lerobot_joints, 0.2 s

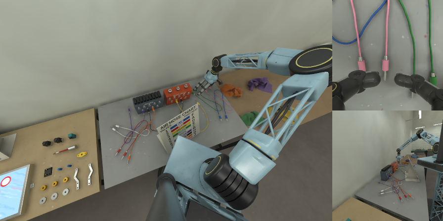R joints 21 62 50 93 -54 54 -95, 760 150 55, -3 1 -100, -81 58 3, 22, tips 0 -24 158, 30 124 157, 0 21 160, -30 124 157. Torso joints 585. Camera -1 229 867, 42 19 -89, 40 -92 0
{"j1.pos": 20.5, "j2.pos": 61.8, "j3.pos": 49.6, "j4.pos": 92.9, "j5.pos": -54.2, "j6.pos": 54.2, "j7.pos": -95.2, "grip.pos": 15, "thumb_x.pos": 0.0, "thumb_y.pos": -24.1, "thumb_z.pos": 158.3, "index_x.pos": 30.3, "index_y.pos": 124.4, "index_z.pos": 157.0, "middle_x.pos": 0.0, "middle_y.pos": 21.5, "middle_z.pos": 160.4, "ring_x.pos": -30.3, "ring_y.pos": 124.5, "ring_z.pos": 157.0, "t1.pos": 585.4}

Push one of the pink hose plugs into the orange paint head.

{"j1.pos": 21.2, "j2.pos": 62.5, "j3.pos": 48.3, "j4.pos": 94.2, "j5.pos": -55.5, "j6.pos": 52.0, "j7.pos": -95.0, "grip.pos": 15, "thumb_x.pos": 0.0, "thumb_y.pos": -24.1, "thumb_z.pos": 158.1, "index_x.pos": 30.3, "index_y.pos": 124.0, "index_z.pos": 157.5, "middle_x.pos": 0.0, "middle_y.pos": 21.6, "middle_z.pos": 160.3, "ring_x.pos": -30.3, "ring_y.pos": 124.9, "ring_z.pos": 156.9, "t1.pos": 585.3}
